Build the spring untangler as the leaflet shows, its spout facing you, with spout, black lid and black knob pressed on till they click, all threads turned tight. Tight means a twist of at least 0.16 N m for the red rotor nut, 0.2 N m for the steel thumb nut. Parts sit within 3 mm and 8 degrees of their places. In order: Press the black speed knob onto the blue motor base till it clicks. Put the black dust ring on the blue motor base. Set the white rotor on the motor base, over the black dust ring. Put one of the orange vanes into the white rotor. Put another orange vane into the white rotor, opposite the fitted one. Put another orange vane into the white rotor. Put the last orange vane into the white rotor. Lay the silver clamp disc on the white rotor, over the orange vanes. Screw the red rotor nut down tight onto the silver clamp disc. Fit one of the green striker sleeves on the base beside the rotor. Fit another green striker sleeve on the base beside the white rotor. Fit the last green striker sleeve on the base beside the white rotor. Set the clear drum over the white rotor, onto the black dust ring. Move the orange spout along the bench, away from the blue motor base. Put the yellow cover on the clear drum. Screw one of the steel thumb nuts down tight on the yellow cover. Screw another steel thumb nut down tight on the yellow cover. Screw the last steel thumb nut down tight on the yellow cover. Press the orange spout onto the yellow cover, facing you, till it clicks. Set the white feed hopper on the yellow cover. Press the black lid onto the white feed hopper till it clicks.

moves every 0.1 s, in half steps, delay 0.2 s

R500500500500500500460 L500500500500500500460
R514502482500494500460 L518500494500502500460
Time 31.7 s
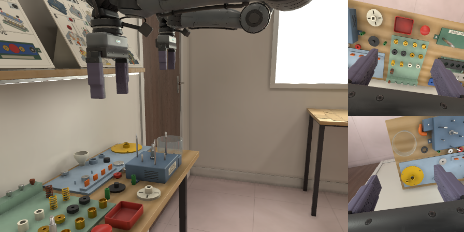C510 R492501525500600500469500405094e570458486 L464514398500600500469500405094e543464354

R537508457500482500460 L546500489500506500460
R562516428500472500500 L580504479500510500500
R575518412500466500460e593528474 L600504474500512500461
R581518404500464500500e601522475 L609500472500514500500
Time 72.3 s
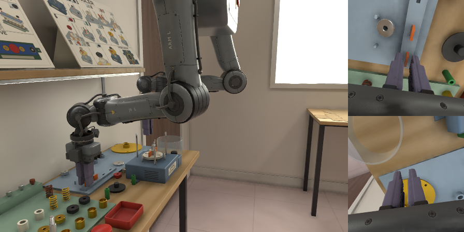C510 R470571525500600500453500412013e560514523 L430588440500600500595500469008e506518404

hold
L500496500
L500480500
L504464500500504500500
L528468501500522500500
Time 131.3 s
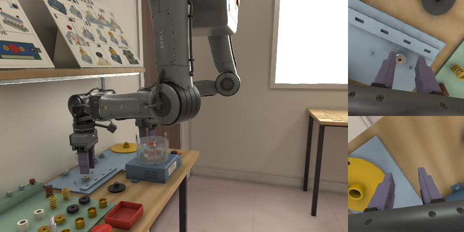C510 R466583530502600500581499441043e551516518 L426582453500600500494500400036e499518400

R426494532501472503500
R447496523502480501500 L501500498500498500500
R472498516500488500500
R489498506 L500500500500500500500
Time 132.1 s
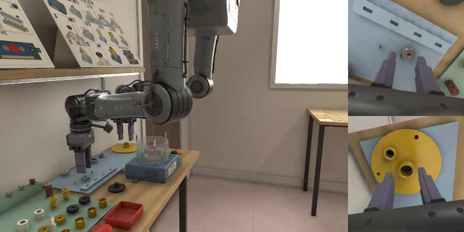C510 R442581541500600500595500469043e526518523 L423583456500600500494500400036e496518403

R500540500
R502540501
R501528503502500501460
R500514500500500500460
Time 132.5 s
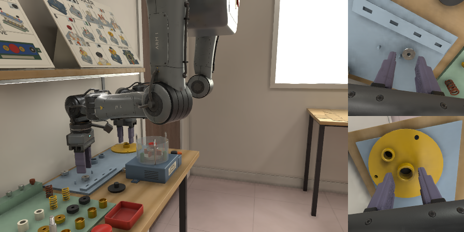C510 R442586540500600500595499469043e527518526 L423583456500600500494500400036e496518403

R500504500500500500460
hold
R500500500500500500468
hold
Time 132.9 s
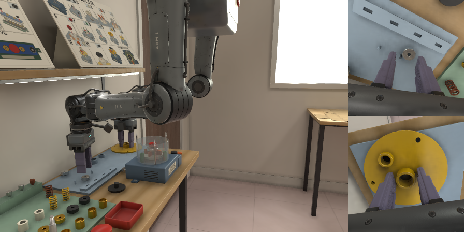C510 R442589541500600500595500469032e527518529 L423583456500600500494500400036e496518403

R500496500
R503480499
R509462495499502502500
R523460486502520505500
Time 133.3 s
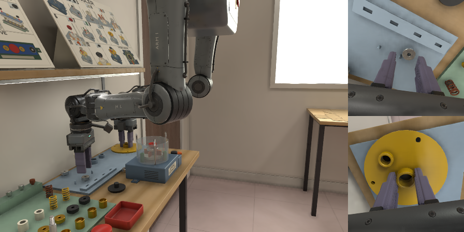C510 R443589541500600500595500469031e527518529 L423583456500600500494500400036e496518403

R542468476505542509500
R560470466505556513500
R567464459505564515500
R568454450502568516500
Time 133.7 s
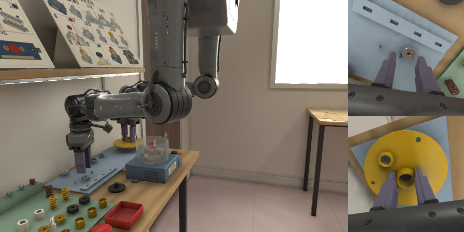C510 R447581538497600502589504454031e536518523 L423583456500600500494500400036e496518403

R565446443499570517500
R562436435496570514500
R558430429493570512500
R551428419490570509500
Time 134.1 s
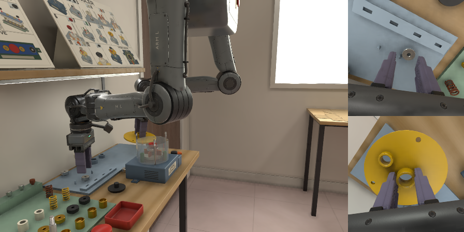C510 R462571527487599509554515417031e559514532 L424583455500600500494500400036e496518403

R544430414487570505500
R534442412486570503500
R527458409486570498500
R519482406485570494500
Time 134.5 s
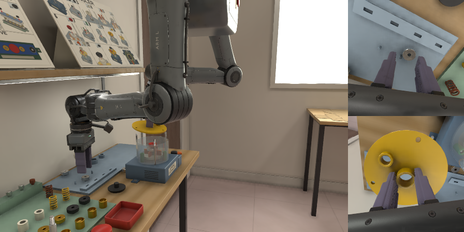C510 R474556509485598510503510401031e560508551 L424583456500600500494500400036e496518403

R512502403485570494500
R505512405487566490500
R500512416488560488500
R497510434490546492500
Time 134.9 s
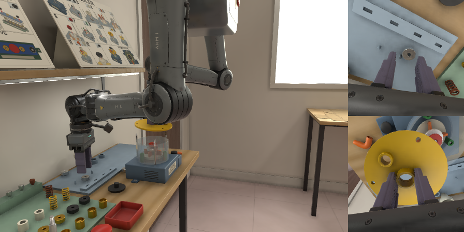C510 R479551489492599506451501413031e549513547 L423583456500600500494500400036e496518403

R498506458495530496500
R498502480497514497500
R499500493498504499500
R500500500
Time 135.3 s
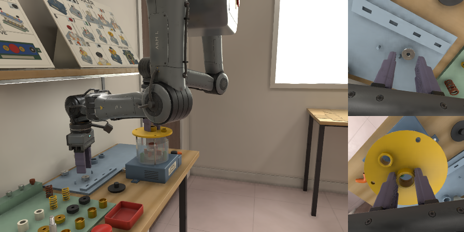C510 R479554475499600501424500435031e543516536 L423583455500600500494500400036e496518403

hold
hold
hold
R500506500 L501506498500514500500
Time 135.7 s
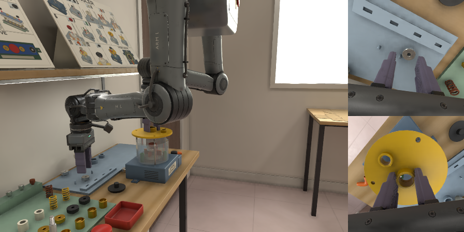C510 R479554474500600500423500437031e543516536 L423583456500600500494500400036e496518403

R499514502498500499500 L502512494500528500500
R499522502 L503516493500534500500
R501524498 L504520495500532500500
R500522500 L503528497500520500500
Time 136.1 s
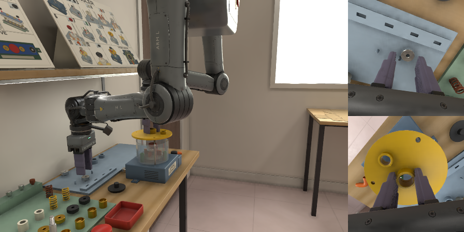C510 R479556474500600499423500437031e544516535 L424585455500600500481500402036e496518403

R499516502 L501530498
R499508502 L500520500
R500502500
hold
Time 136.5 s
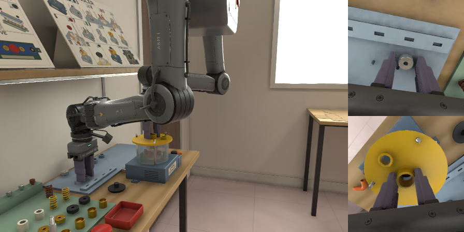C510 R479560474500600499423500437031e545516535 L424590454500600500469500405036e497518403

hold
R500502500500500500510 L501500498500518500500
R500502500500500500508 L501500498500534500500
L500500500500536500500
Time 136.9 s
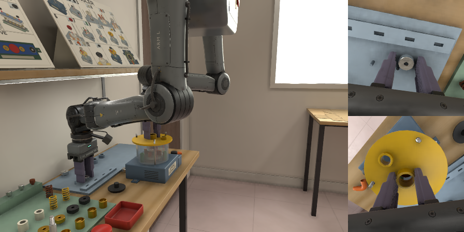C510 R479560474500600499423500437031e545516535 L424591454500600500467500406036e497518403

L500500500500528500464
L500500500500516500500
hold
hold
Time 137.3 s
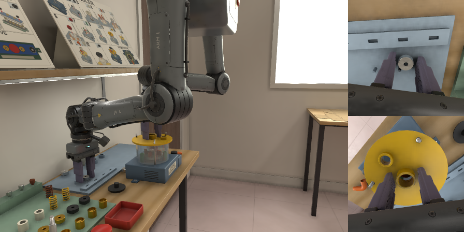C510 R479560474500600499423500437040e545516535 L424591454500600500446500416036e496518402

hold
hold
R500496500 L500496500
R499474502 L500478500
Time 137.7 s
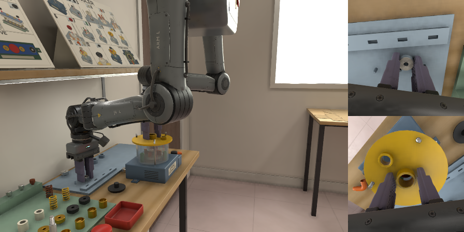C510 R479560474500600499423500437039e545516535 L424591454500600500445500416024e496518402

R498456510500498500500 L502460496500498500500
R489472543500490500500 L510458480500484500500
R484498580500482500500 L525464465500468500500
R491512600500476500500e563486500 L553462451500448500500
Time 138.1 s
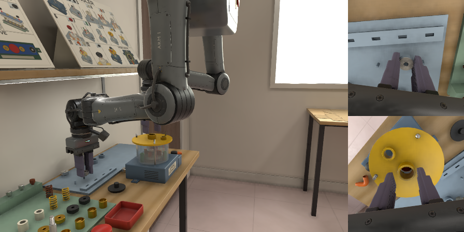C510 R479554476500600499424499435039e545516536 L424585454500600500447500415024e497518402

R500518604502474501500e570482494 L576454447500432500500
R513520603502474501500e573478491 L593450465500426500500
R522520602502474501500 L602448490499424497500
R532518596502476501500 L602448514499424497500
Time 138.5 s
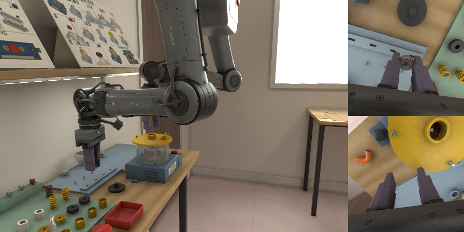C510 R477557497500600499436499423039e557513535 L437575443499600500487500401024e509516392

R536514580502480501500 L601448527501424498500
R530510558502484501500 L598450536501426498500
R521508539502490501500 L595452542501428498500
R509506521 L587460545501428498500
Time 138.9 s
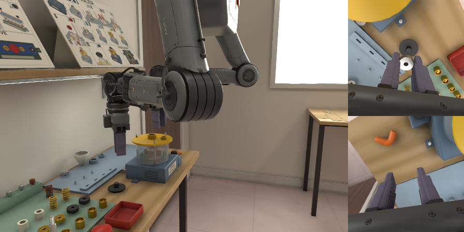C510 R485560516500600499450499413039e573508529 L460564447500600500543500410024e508511373

R503502508 L581468545501432498500
L566480538501448498500
L545492527500466500500
R501500498500498500500 L526498515498480499500
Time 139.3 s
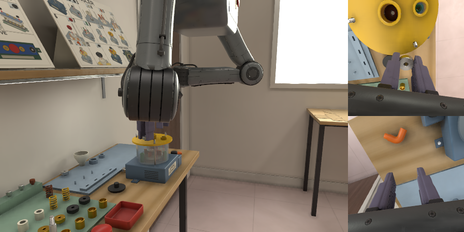C510 R487561520500600500453500412039e577506525 L478556456500600500582500442024e490510367

hold
hold
hold
L500508500502502501500
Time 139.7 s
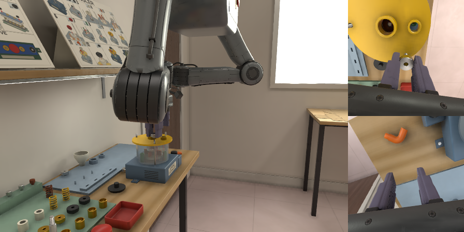C510 R487561520500600500453500411039e577506526 L483555458500600499588500453024e485511370

L500516500
L500520500
L500518500500504500500
L500510500500532500500
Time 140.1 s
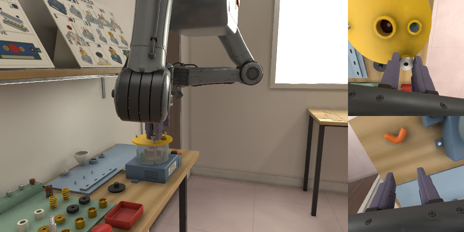C510 R487561520500600500453500412039e577506526 L483557458500600500588500452024e486511370

L500502500500560500500
L500502500500574500500
L500502500500572500500
L500502500500544500500
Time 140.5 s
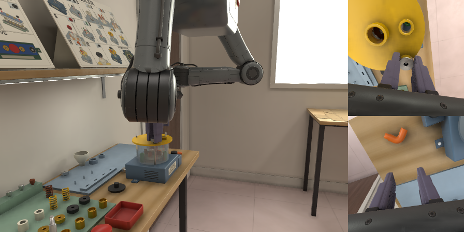C510 R487561520500600500453500412039e577506526 L483559458500600500570500428024e489511369

L500502500500516500500
hold
hold
L500502500500500500510
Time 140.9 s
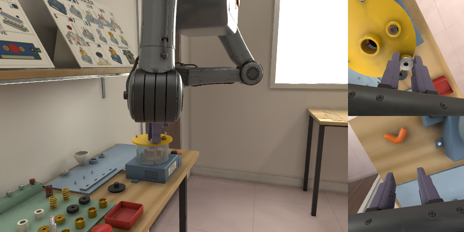C510 R487561520500600500453500412039e577506526 L483559458500600500548500412024e492511369

L500502500500500500506
hold
hold
hold
hold
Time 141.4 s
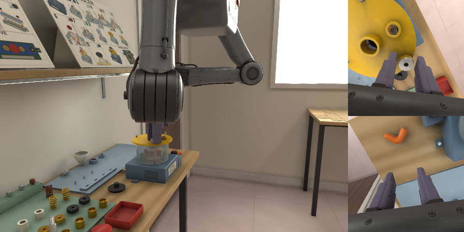C510 R487561520500600500453500412039e577506526 L483559458500600500548500412030e492511369

L496500498
L477500497
L463500491
L477498482
R497500501 L503498482
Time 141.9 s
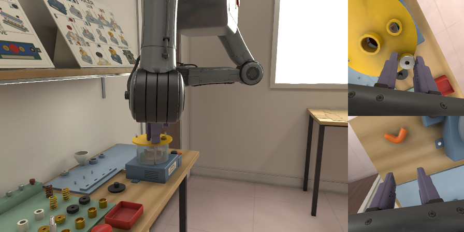C510 R487561520500600500453500412039e577506526 L481559458500600500548500412030e493511369

L544500503
L568502530
L552500537
L508500527
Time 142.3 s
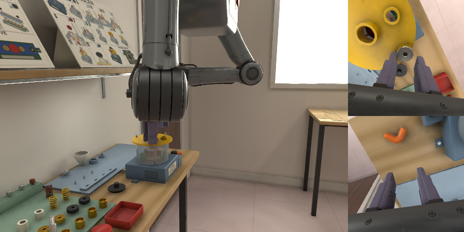C510 R486561520500600500453500412039e577506526 L481559456500600501548501413032e493510367

L456500497
L431500469
L448500463
L493500475
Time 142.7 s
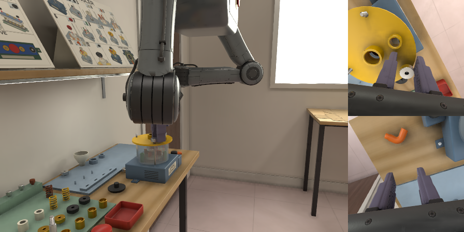C510 R487561520500600500453500412039e577506526 L484559460501600499548499412032e492512372

L544500503
L568500530
L550502536
L507502525
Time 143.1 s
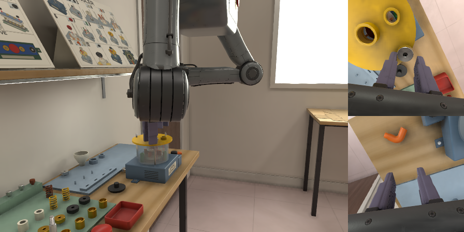C510 R486561520500600500453500412039e577506526 L481559457500600501548501413032e493510367

L458500498
L432500470
L448498463
L491498475
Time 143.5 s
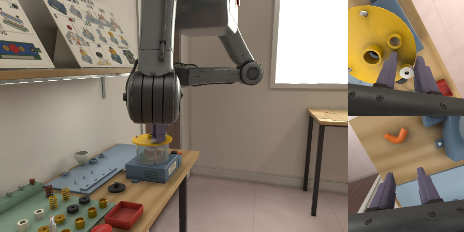C510 R487561520500600500453500412039e577506526 L484559460501600499548499412032e492512371

L544500503
L569502531
L550502536
L507500525
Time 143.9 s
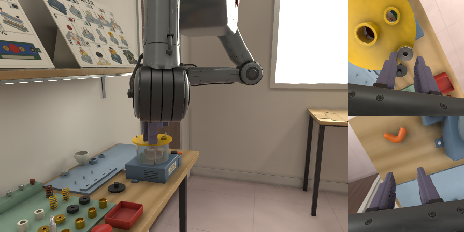C510 R486561520500600500453500412039e577506526 L481559457500600501548501413032e493510367

L458500498
L431500469
L448500463
L493498475
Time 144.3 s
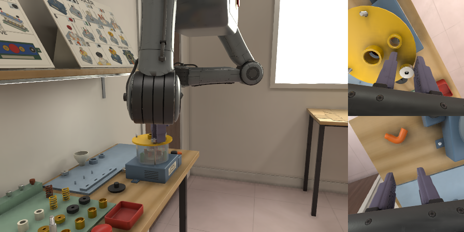C510 R487561520500600500453500412039e577506526 L484559460501600499548499412032e492512372

L544500503
L568502530
L550502536
L508500527
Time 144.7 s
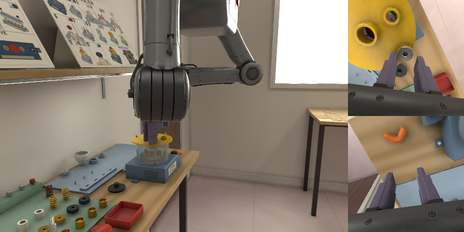C510 R486561520500600500453500412039e577506526 L481559457500600501549501413032e493510367

L458500498
L431500469
L446500463
L491500475
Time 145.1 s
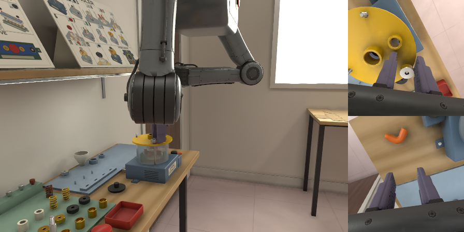C510 R487561520500600500453500412039e577506526 L485560461501600499548499412032e492512372

L544500503
L568500530
L548500535
L509500525
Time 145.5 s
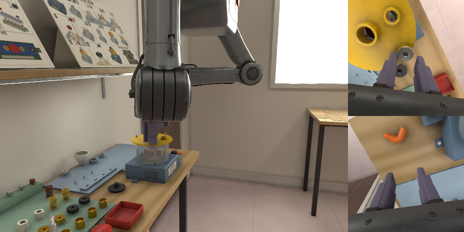C510 R486561520500600500453500412039e577506526 L481559457500600501549501413032e494510367

L458500498
L431500469
L448500463
L493500475
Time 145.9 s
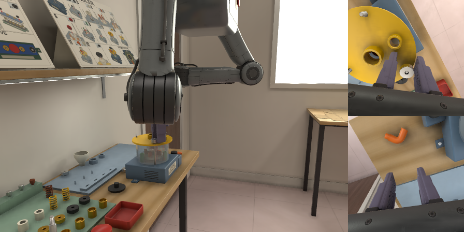C510 R487561520500600500453500412039e577506526 L485560460501600499548499412032e492512372

L544500503
L568500530
L548502535
L507502525
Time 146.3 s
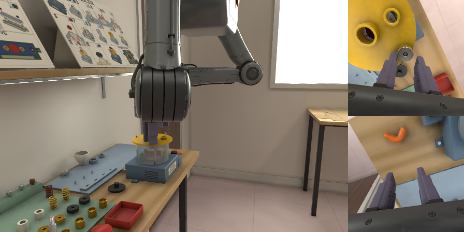C510 R486561520500600500453500412039e577506526 L481559457500600501549501413032e494510367

L458500498
L432500470
L448498463
L491498475
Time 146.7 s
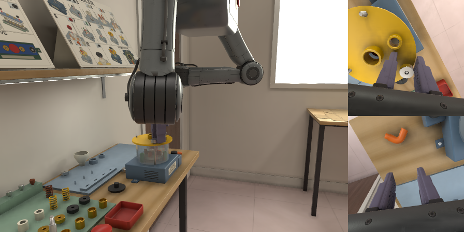C510 R487561520500600500453500412039e577506526 L484560460501600499548499412032e493512372

L542500502
L568502528
L554502537
L512500529
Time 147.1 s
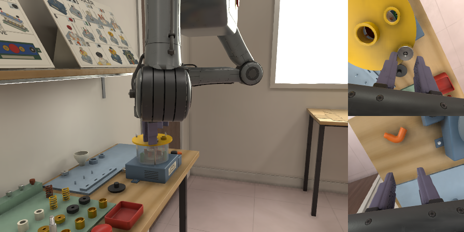C510 R486561520500600500453500412039e577506526 L481559456500600501549501413032e494510367

L460500498
L431500469
L438500457e529486471
L480500470e510486470
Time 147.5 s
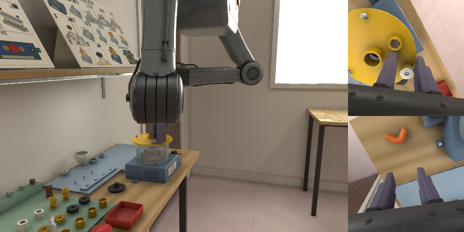C510 R487561520500600500453500412039e577506526 L486560461501600500548499412031e493512372

L520500500e486494488
L531500524e474506511
L525500523e483506515
L510500508e495504507
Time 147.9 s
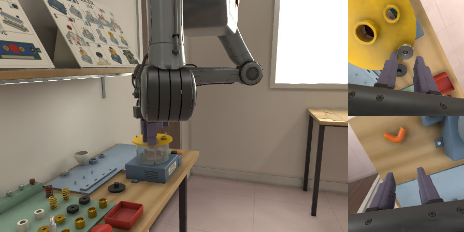C510 R486561520500600500453500412039e577506526 L479560456500600500549500413031e496510367

Le502502501
hold
L499500502500500500470
hold
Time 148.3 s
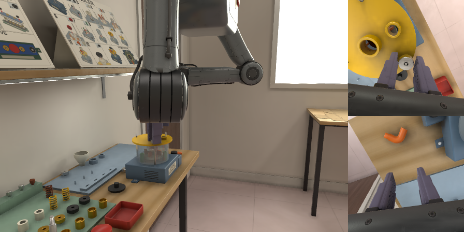C510 R486561520500600500453500412039e577506526 L483560458500600500548500412030e494511369

L500500500
hold
hold
hold
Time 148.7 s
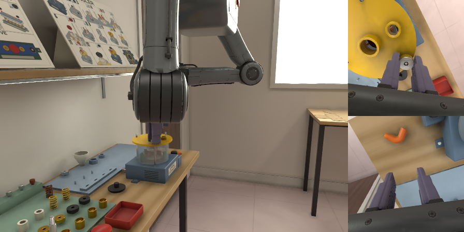C510 R486561520500600500453500412039e577506526 L483560458500600500548500412024e494511369

L500500500500508500500
L500500500500544500500
L500500500500586500500
L502500501500604500500
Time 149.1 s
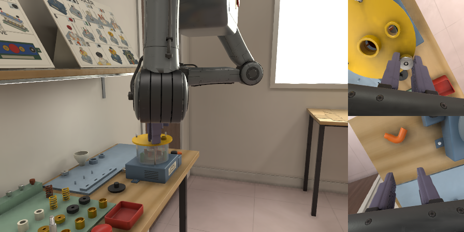C510 R486561520500600500453500412039e577506526 L482560458500600500543500410024e494511369

L502500501500606500500
L500500500500606500500
L500500500500602500500
L500500500500578500500
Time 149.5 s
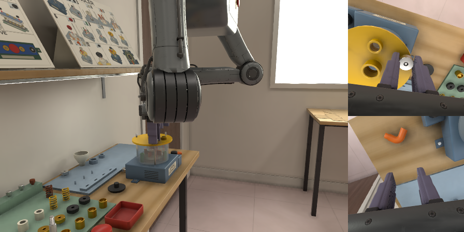C510 R487561520500600500453500412039e577506526 L483560458500600500468500405025e499511370

L500500500500554500500
L498500499500542500500
L500500500500536500500
L500500500500528500500
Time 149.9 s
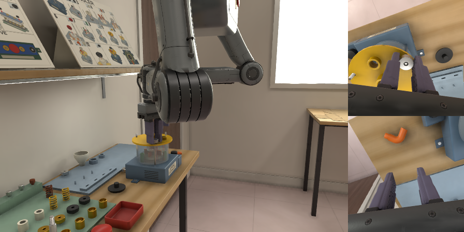C510 R487561520500600500453500412039e577506526 L483560458500600500424500434024e504511371

L500500500500522500500
L500500500500514500500
hold
hold
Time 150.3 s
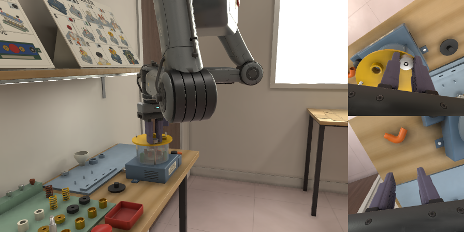C510 R486561520500600500453500412039e577506526 L483560458500600500413500450023e506511371

L500500500500500500510
L500500500500500500509
hold
hold
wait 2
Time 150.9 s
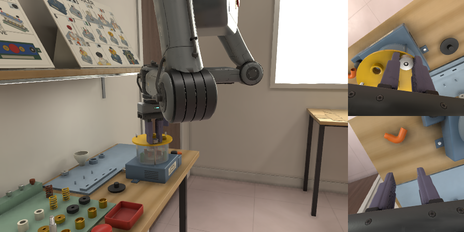C510 R486561520500600500453500412039e577506526 L483560458500600500413500451031e506511371

L498494499
L498472499
L492452499500498500504
L456466492500488500500
